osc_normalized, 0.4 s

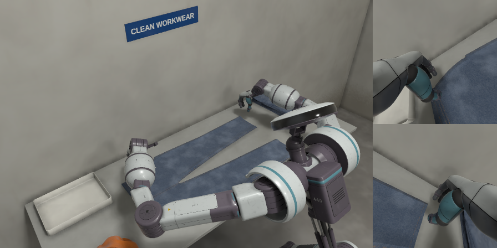R 900 -508 924, 2 -3 -100, 100 -7 2, 50, tips 21 23 153, 30 93 155, 6 94 154. L 845 417 944, -1 -1 -100, -100 0 1, 50, tips 21 -23 153, 30 -93 154, 6 -93 154. Base. Camera -425 934 2176, 67 -46 -58, -59 -80 -4

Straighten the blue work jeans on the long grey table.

[0.108, 0.141, -0.181, 0.033, 0.032, 0.085, 0.16, 0.000, 0.000, 0.000, 0.000, 0.000, 0.000, 0.000, 0.000, 0.000, 0.093, 0.136, -0.256, 0.000, 0.000, 0.000, 0.16, 0.000, 0.000, 0.000, 0.000, 0.000, 0.000, 0.000, 0.000, 0.000, 0.000, 0.000, 0.000]
